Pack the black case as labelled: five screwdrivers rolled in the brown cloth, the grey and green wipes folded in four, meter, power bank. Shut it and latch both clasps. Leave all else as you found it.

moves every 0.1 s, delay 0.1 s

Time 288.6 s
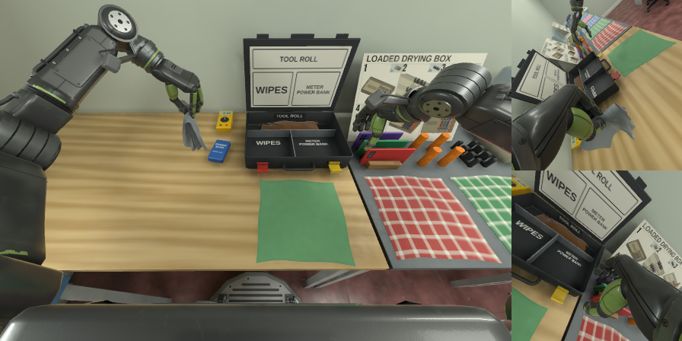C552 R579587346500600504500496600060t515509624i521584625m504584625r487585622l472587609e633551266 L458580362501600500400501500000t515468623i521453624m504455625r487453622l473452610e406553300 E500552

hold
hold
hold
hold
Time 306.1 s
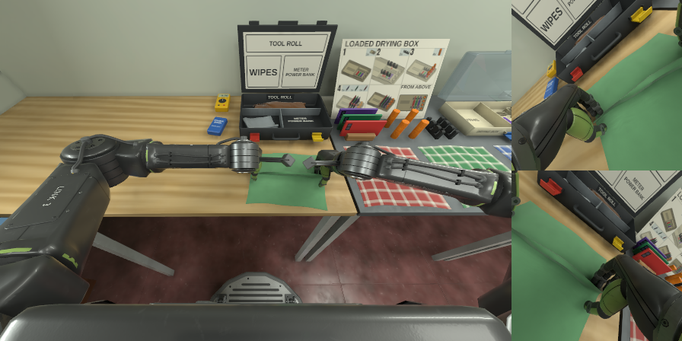C552 R557623339500600503500497600033t514512624i521561625m504558625r487556622l472559609e625565278 L504624342500600501493501400018t515474625i521444625m504439625r487446621l472441609e425571307 E500552

Ri500495500m500495500r500494500l500495500 Lt501493500i500506500m500505500r500505500l500506500
Ri500495500m500495500r500494500l500495500 Lt501493499i500506499m500505500l501506500
Ri500495500m500495500l500495500 Lt501492500i500506499m500505500l501505500
Ri500495500m500495500l500496500 Lt500493500m500505500
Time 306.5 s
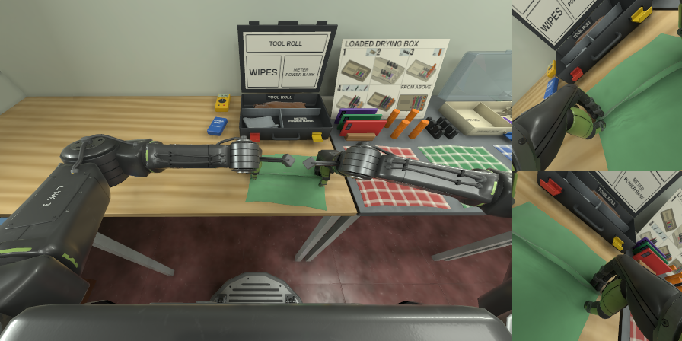C552 R557623339500600503500497600027t515512624i521555625m504552625r487549622l472553609e625565278 L504624342500600501493501400006t515468625i521449626m504445625r487452622l472448609e425571307 E500552

Ri500495499 Lt500497500m500505500
Rt501507500i500495499m500499500 Lt500498499m500506500
Rt502527496i499491496m500496498 Lt501491498m500501499
Rt504542489i499484492m501492495 Lt502475491i498510496m500504497
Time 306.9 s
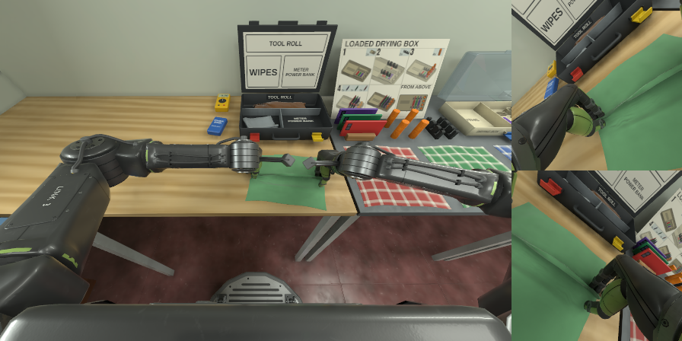C552 R557623339500600503500497600021t515512624i521549625m504547625r487547622l472549609e625565278 L504624342500600501493501400001t515467625i521451625m504450626r487453621l473451609e425571307 E500552

Rt505547483i498480490m501489494 Lt505461482i498518492m501507495
Ri498482490 Lt506456475i497523488m501510493
Rt504536484i498481489 Lt507456475m501510494
Rt504538482
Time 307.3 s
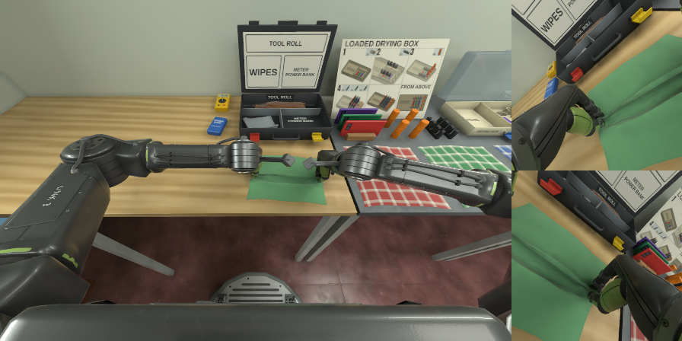C552 R557623339500600503500497600000t516529623i520544623m505545624r487547622l472549609e625565278 L504624342500600502493502400000t514465625i520451625m505451625r487453621l473451609e425571307 E500552

Rt505539482
hold
Ri497481489
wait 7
R500496499 L499498499
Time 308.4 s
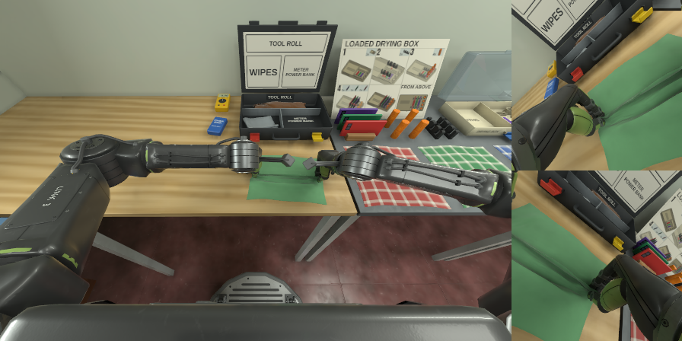C552 R557623339500600503500497600000t516530623i521545624m504545625r487547622l472549609e625565278 L504624342500600502493502400000t515464625i521451625m507450625r487453621l473451609e425571307 E500552

R500490499 L499492499
R499482500 L499484498500501500500
R498476499500501500500 L498476498e497486502
R498472500 L497471500500501500500e498481503
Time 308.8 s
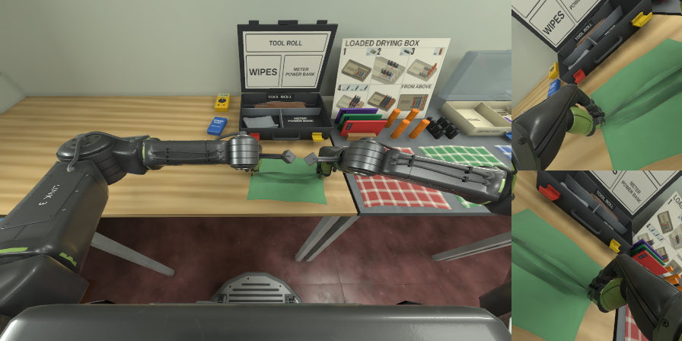C552 R557618339500600503501497600000t516531623i521545624m504545625r487547622l472549609e626564277 L504620341500600501492501400000t515464625i521451625m507450625r487453621l473451609e425569307 E500552

R497469501 L497469501
R496469502 L496469502
R495469503e498486506 L495469503
R492470504e494487510 L492470503
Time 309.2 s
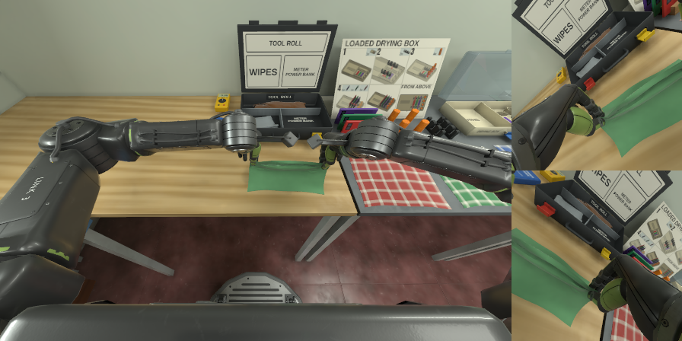C552 R556605340500600503501497600000t516531623i521545624m504545625r487547622l472549609e625559279 L502606343500600501492501400000t515464625i521451625m507450625r487453621l473451609e424562308 E500552

R487472505e491488514 L488473504
R481478506 L481478505
R476484507501500500500 L475484506501499500500
R472490508502499500500 L472490506
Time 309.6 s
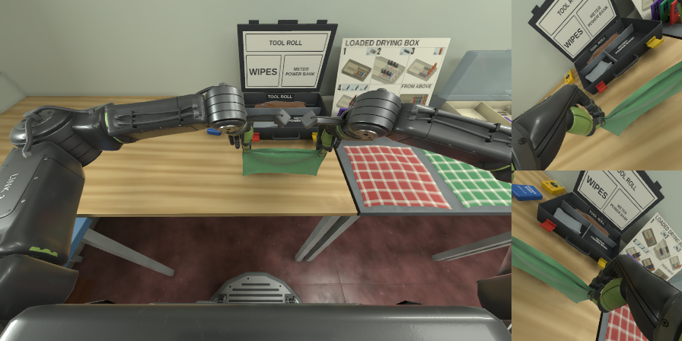C552 R550595343500600503501497600000t516531623i521545624m504545625r487547622l472549609e621554285 L496596345500600501492501400000t515464625i521451625m507450625r487453621l473451609e419556307 E500552

R471495508 L471495506501499500500
R470497507501499500500 L471497506502499500500e476498487
R470497507502499500500 L471498505e474498485
R470498506 L470498505501500500500e475498484
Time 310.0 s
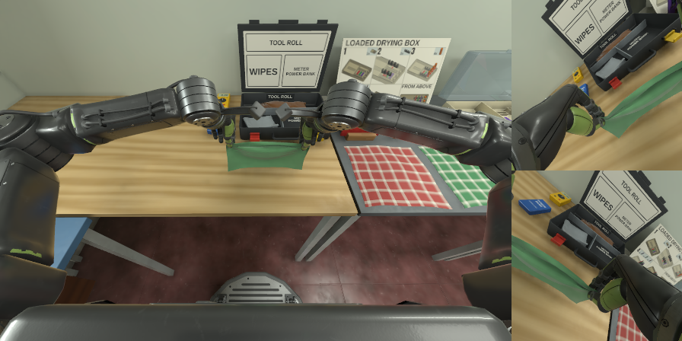C552 R537593346500600505499495600000t516531623i521545624m504545625r487547622l472549609e612553294 L484594348500600504493504400000t515464625i521451625m507450625r487453621l473451609e409554302 E500552

R470498507 L470498506501499500500
R471498507501499500500 L471498506501499500500
R471498507502499500500 L472497506502499500500
R471498507e476496514 L471497506
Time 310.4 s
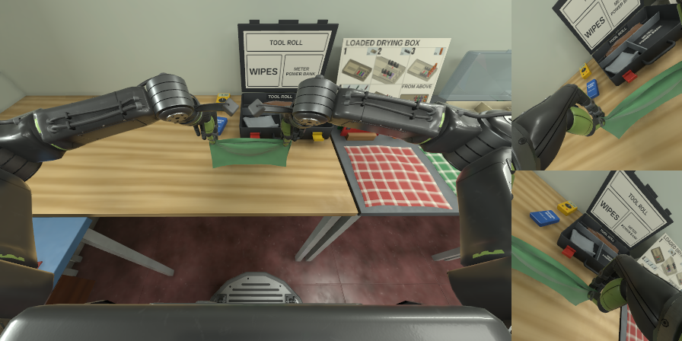C552 R525592350500600507499493600000t516531623i521545624m504545625r487547622l472549609e601553303 L471593351500600505494505400000t515464625i521451625m507450625r487453621l473451609e400554295 E500552

R472498507502499501500 L471498505
R471497507 L471498505501499499500
R471498506501499500500 L472498506502499499500
R472497507 L472497506
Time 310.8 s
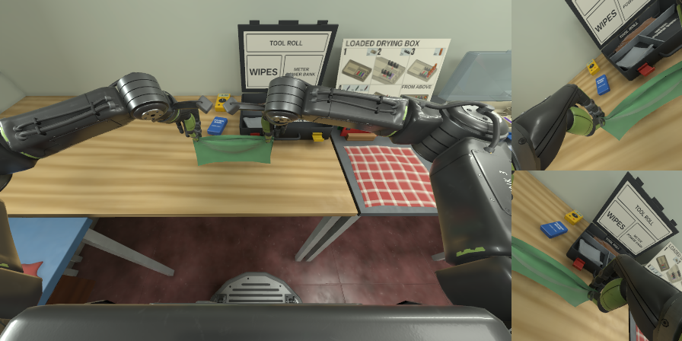C552 R511592353500600509498491600000t516531623i521545624m504545625r487547622l472549609e590553308 L458593354501600507495507400000t515464625i521451625m507450625r487453621l473451609e392555287 E500552

R472497507502500500500 L471497506501499501500
R472497508502499500500 L472497507502499500500
R474498510502499500500 L474498509
R476498513502499501500e475497505 L475498513502499500500
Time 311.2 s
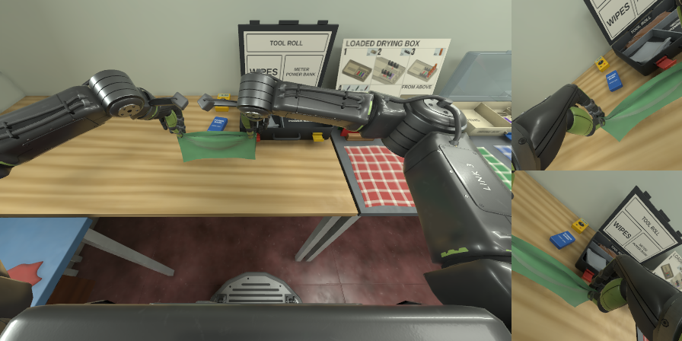C552 R499591357500599510496490599000t516531623i521545624m504545625r487547622l472549609e577552312 L445592357501600509496509400000t515464625i521451625m507450625r487453621l473451609e386555280 E500552

R478499517502499501500 L478498516
R482499521503500500500 L481498520503500500500
R485500523504500500500 L484499523504500500500
R487499524504500501500 L487499525504500500500
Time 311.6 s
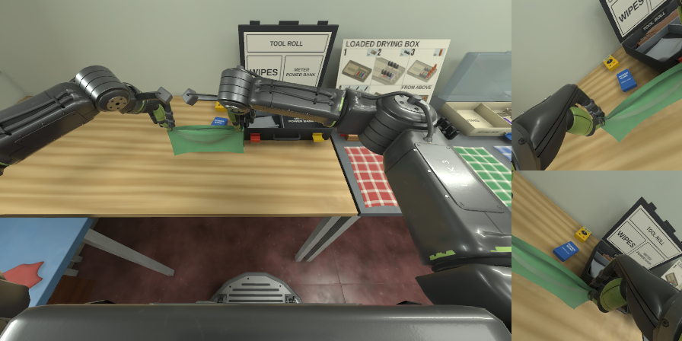C552 R489591366500599514496486599000t516531623i521545624m504545625r487547622l472549609e567552314 L435592365501599512497512401000t515464625i522451625m507450625r487453621l473451609e385556277 E500552

R490499525504500501500 L490499525503500500500e506499509
R492499524 L492499523503500500500
R493499520503500500500 L493498521503500501500
R495499514503500500500 L495498515503500501500
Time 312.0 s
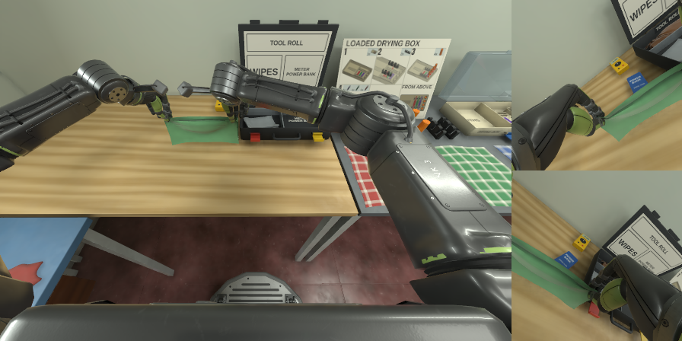C552 R484591377499598518496482598000t516531623i521545624m504546625r487547622l472549609e558552314 L430592376501599516497516401000t515464625i522451625m507450625r487453621l473451609e387555280 E500552

R497499510 L496499510
hold
R500499500501500501500 L501498500
hold
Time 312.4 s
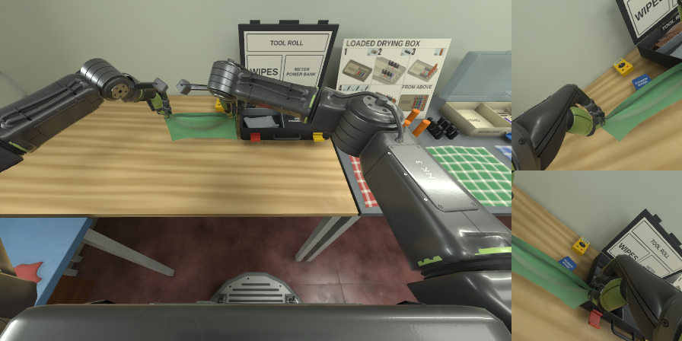C552 R483591381499598520496480598000t516531623i521545624m504546625r487547622l472549609e554553313 L429592381500598518497518402000t515464625i522451625m507450625r487453621l473451609e389556282 E500552

R502499499 L501498499
hold
hold
L502498499
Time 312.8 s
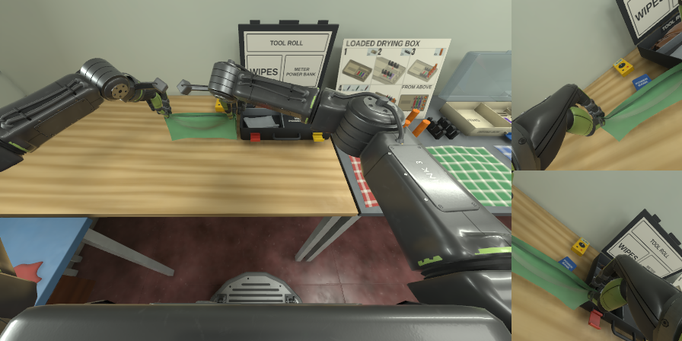C552 R483591381499598520496480598000t516531623i521545624m504546625r487547622l472549609e555553314 L429592381500598518497518402000t515464625i522451625m507450625r487453621l473451609e389556282 E500552

R502498499 L503498499
hold
hold
hold
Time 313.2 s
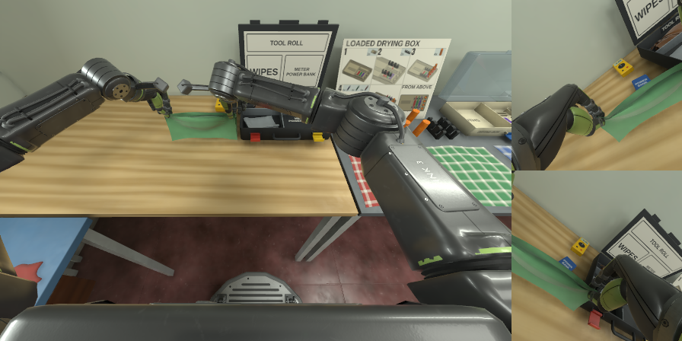C552 R483591381499598520496480598000t516531623i521545624m504546625r487547622l472549609e555553314 L429592381500598518497518402000t515464625i522451625m507450625r487453621l473451609e389556282 E500552

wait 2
R501503495502500500500e502498500 L500503496502500500500
R502507492504500500500e504502500 L500507492505500499500e497504497
R502510489506500500500 L501510489506500499500
R501512487508500500500 L501512487508500500500
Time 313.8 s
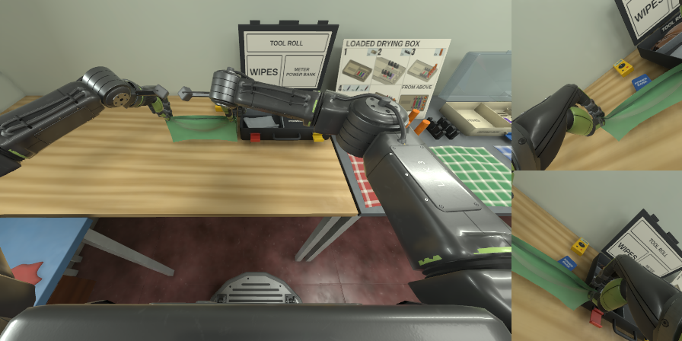C552 R483594379499597524496476597000t516531623i521545624m504546625r487547622l472549609e556554314 L429595379501597523497523403000t515464625i522451625m507450625r487453621l473451609e387557280 E500552

R501515486508500500500 L501515486508500500500
R501514486508500500500 L501514486508500500500
R501514485508500500500 L500513486508500500500
R501513485508500500500 L501513485508500500500
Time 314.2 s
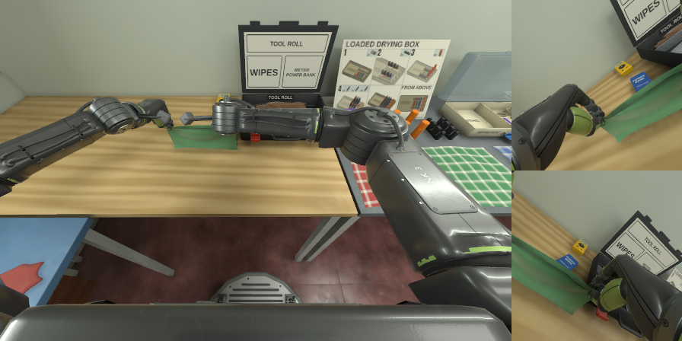C552 R483600374499593536496464593000t516531623i521545624m504546625r487547622l472549609e560559314 L429602374501594534497534406000t515464625i522450625m507450625r487453621l473451609e383561273 E500552

R501513485507500501500 L501513485507500499500
R501512485506500501500e501509499 L501512485506500499500
R501512485506500500500e500508499 L500512485506500500500
R501511485506500500500e498508499 L501512484506500500500
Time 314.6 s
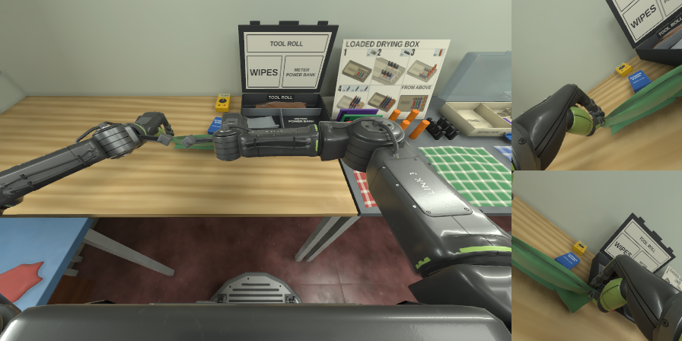C552 R483606368498589546496454589000t516531623i521546624m504546625r487547622l472549609e561563313 L429607368502590544497544410000t516463625i522450625m507450625r487453621l473451609e380565266 E500552

R501511484505500500500 L501511484506500500500
R501511483505500500500 L501511484506500500500
R501511483506500500500 L500511484505499500500
R500511484506500500500 L500511484505500500500
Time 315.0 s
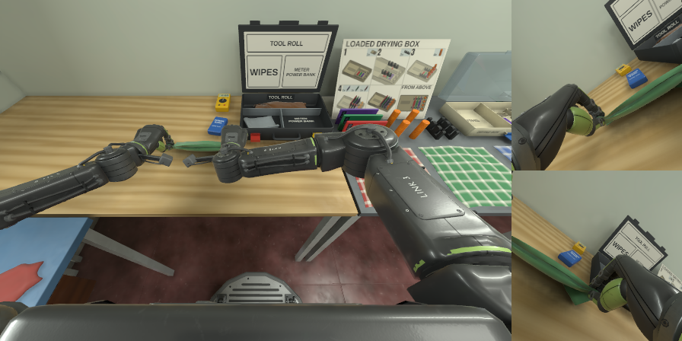C552 R483611362497585553496447584000t516531623i521546624m504546625r487547622l472549609e561567313 L430612361502585552497552415000t516463625i522450626m507450625r487453621l473451609e378568260 E500552

R500511484506500500500 L500511484506500500500
R501511484506500500500e494509498 L500512484506500500500
R501512484506500500500e493508498 L501511484506500500500
R501510485505501500500 L501510485505500500500
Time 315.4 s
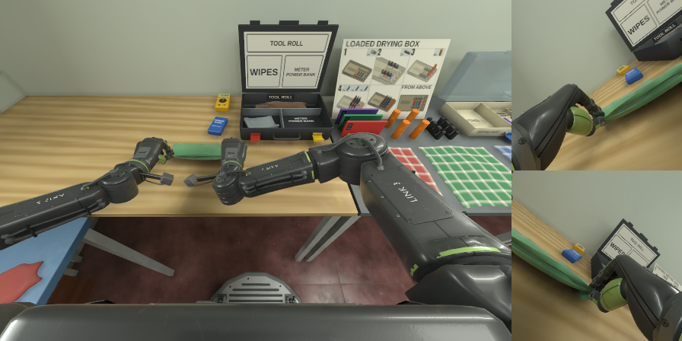C552 R483616355497579561496439579000t516531623i521546624m504546625r487547622l472549609e560572312 L429617355502581559498559419000t516463625i522450626m507450625r487453621l473451609e377570255 E500552

R501506490503501500500 L501505491503500500500
R501502496501500500500 L501501497
hold
hold
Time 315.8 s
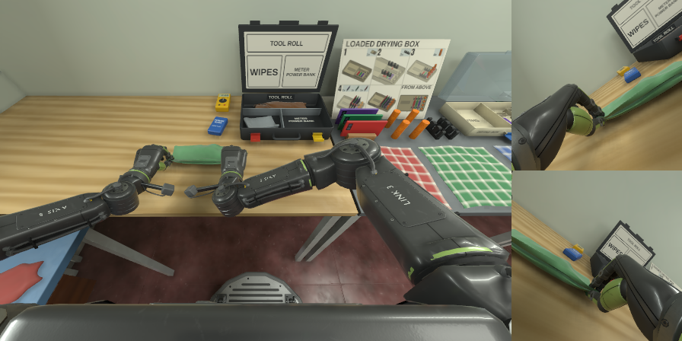C552 R483619352498577564497436577000t516531623i521546624m504546625r487547622l472549609e558575311 L430620352502578562498562422000t516463625i522450626m507450625r487453621l473451609e377571253 E500552

R501500497 L501500496
R501501494t503534486i498484492m501493495r500502500l500501500 L501501493t504463481i497519490m498509495r500498500l500498500
R500501493t501517495i500500499m500506499r500507499l499510501 L500500493t501483493i499503497m498498498r500492500l498489501
R500500493t499507500i500509500m500511500r500511500l500512501 L500499494t500497499i499495499m498495500r500489501l499489500
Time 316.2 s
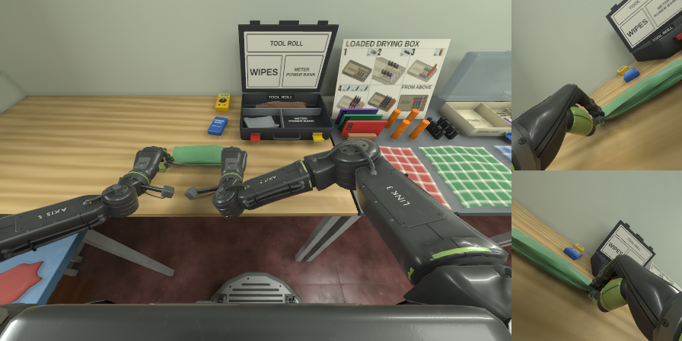C552 R483619351498577564497436577000t516532623i521547624m505547625r487547622l472550609e558575311 L430620350502578562498562422000t516463625i522449626m506450624r487452621l473450609e376571252 E500552

R501498492t499492501i500520502m499518501r499520500l500519500 L501499493t499513500i499483500m499481501r500481500l500482500
R501498491t499497501i500513500m499510500r500509500l500507499 L501498491t500508501i499492500m499490502r500493500l501495499
R501497489t499488501i500517500m500513500r501512500l500509499 L501497488t500515501i500485500m499486501r500491499l500492500
R501496486t500497500i500504499m500504499r501503500l501503499 L501496487t500505500i500496500m500496500r500496500l501496500
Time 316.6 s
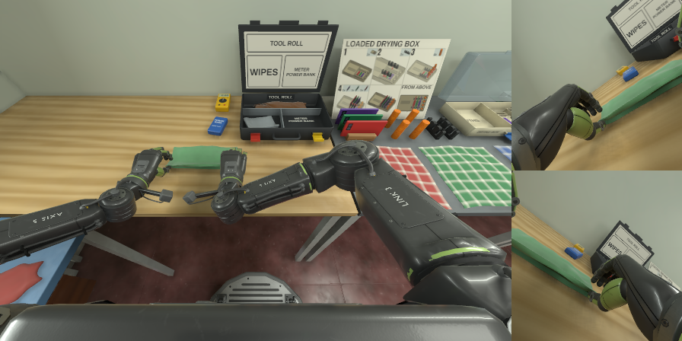C552 R483619347498577564497436577018t515530624i521563626m504563625r487564622l471566610e558576310 L429620347502578562498562422018t515469624i521437626m504436625r487437622l472436609e376570250 E500552

R500494486497500500500t500493500i500506500m500506500r500507500l501507500 L501494486498500500500t500507500i500494500m500494500r500492500l500492500
R501491487494500500500t500495500i500503500m500504500r500505500l501506500e500494502 L500491487494500501500l501494500
R504486490489500500500t500495500i500504500m500505500r500505500e506490503 L497485490489500501500t500504500i500496500m500496500r500495500l500494500
R508481494486500500500t500495500i500505500m500505500r500505500l500505500e513486504 L495481493486500501500t500504500i500496500m500496500r500496500l500495500
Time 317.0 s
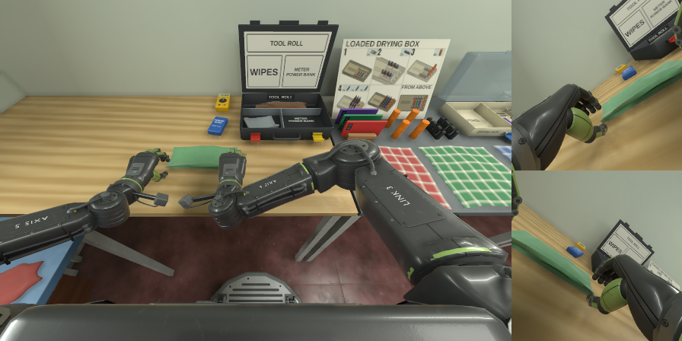C552 R484616342498581559497441581032t515523624i521571625m504570625r487571622l472573609e558575311 L429618342502582557497557418032t515477625i521430626m504430626r487429622l473428610e374566247 E500552

R511476498484500500500t500496500m500504500r500504500l500504500 L492476497485500501500t500505500i500495500m500495500r500495500l500495500
R512475500485500499500 L490475500485500500500m500497500
R508483500491500499500 L494482500490501499500
R504494499497500500500i500501500
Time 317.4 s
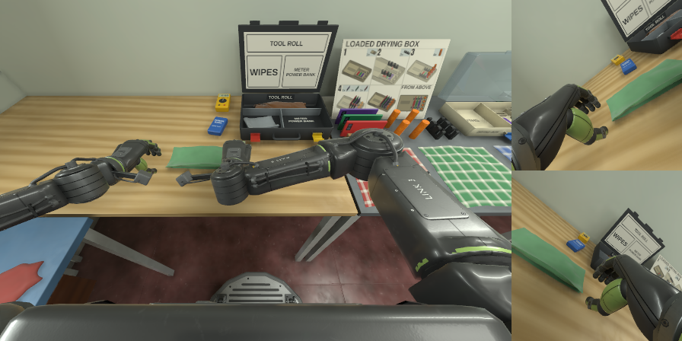C552 R488607340499592540496460592040t515519624i521575625m504575625r487575622l472577609e565569312 L425609340501592538497538408041t515481625i521425626m504425626r487424622l473422610e373558244 E500552

L501499498
hold
R503498500t500498500i500502500m500502500r500502500l500502500 L502499500500501501500t500501500i500499500m500499500r500499500l500499500
R513494500498500500500 L505498504498507502500
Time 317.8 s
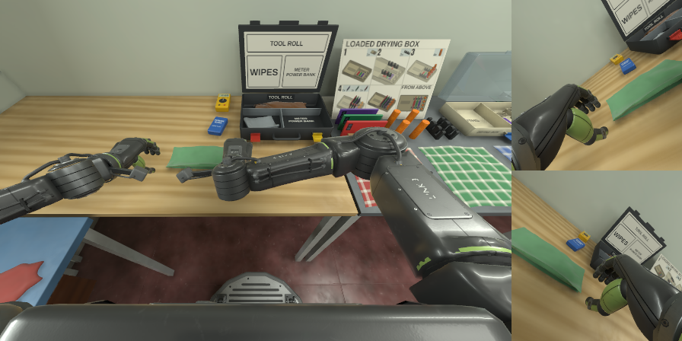C552 R488607340499592538496462592041t515519624i521575625m504575625r487576622l472578609e566568312 L425608340502593537497537407042t515482625i521425626m504425625r487424622l473422610e373557244 E500552

R525490501496500500500t500496500i500503500m500503500r500503500l500503500 L508496508496513502500t500502500i500498500m500498500r500498500l500498500
R531489502495500500500e530490497 L510495509495517502500i500499500r500499500
R531489502495499500500t501497500i500503500m500503500r500503500l500503500e531487496 L510494510495517502500t500502500i500498500m500498500r500498500
R530488502495499500500 L509495510495517502500i500499500
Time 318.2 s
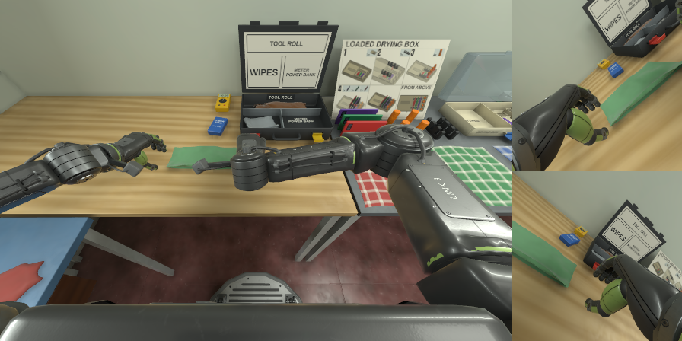C552 R498604341499594533496467594048t514515624i521578625m504578625r487579622l472581609e575566312 L428608343505595530477530408045t515483625i521423626m504423626r487422622l472420610e373558246 E500552

R530488502495500500500t500497500i500503500m500503500r500503500l500503500 L509496509495518502500t500502500i500498500m500498500l500498500
R530488501495500500500 L510495509496518502500
R531489501495500500500t500496500i500503500m500503500r500503500l500503500 L511496509496517502500t500502500i500498500r500498500e506502521
R531489502495500500500 L512497509495517503500m500499500e507502523
